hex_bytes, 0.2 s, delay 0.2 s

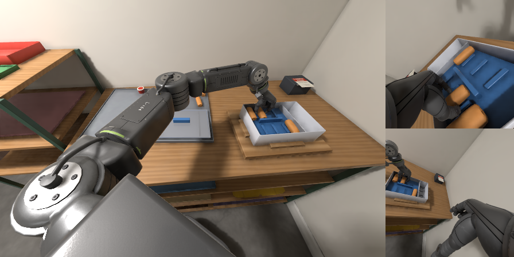R 453 79 40, 0 100 0, 54 0 84, 81, tips 13 -10 103, 18 89 104, 3 90 105, -11 90 102, -24 88 86. L 310 385 442, 0 100 0, -100 0 -6, 18, tips 13 -18 104, 13 -61 105, 6 -37 56, -8 -35 49, -18 -34 45. Base. Head 33 48. Camera 468, 0 75 66, 100 0 0

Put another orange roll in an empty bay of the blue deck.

7FB7FF8018008008000008008008008008008008008008008008008008008008007FD9CF73C7FD7E4801C408008008008008008008008098108017FF80E800800800800800800800800
